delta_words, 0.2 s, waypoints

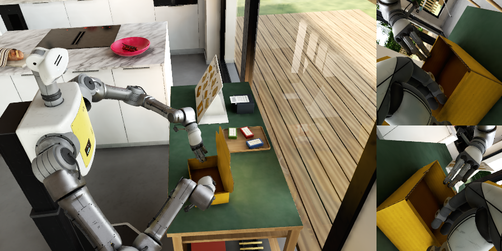R 49 1065 868, 39 88 25, -20 -19 96, 26, tips 15 31 133, 25 73 135, 6 73 134, -11 46 64. L 20 1072 1107, 43 89 -15, -3 19 98, 26, tips 15 -30 134, 25 -72 135, 7 -72 135, -11 -46 64. Base. Camera 1967, -3 61 79, 100 5 0

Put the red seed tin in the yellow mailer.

R left 10 up 44 near 7 tipleft 1 open 10t499494500i500504501m500503501r500499506 L left 7 up 41 away 2 tipaway 0 open 8t499504501i501496501m500496501r500501505 B500500500
